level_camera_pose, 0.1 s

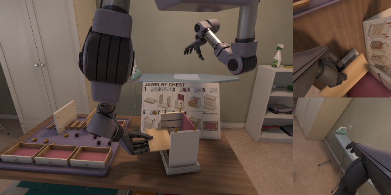R 309 140 1108, 2 99 12, -39 -10 92, 96, tips 15 -37 107, 29 132 104, 5 133 105, -19 133 102, -45 125 81. L 6 404 588, 98 5 18, 8 -98 -20, 0, tips 15 -41 123, 21 -55 126, 5 -52 124, -11 -49 121, -29 -50 110. Base. Camera 1329, -1 35 94, 100 2 0
R577535527502599512461490592096t500500500i500500500m500500500r500500500l500500500 L501601397598505518508402480000t500500500i500500500m500500500r500500500l500500500 B500500500

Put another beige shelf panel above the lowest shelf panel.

Rt500499499l499501500 L510601398598505519509402480000t503474488i498520490m500507496r500504498
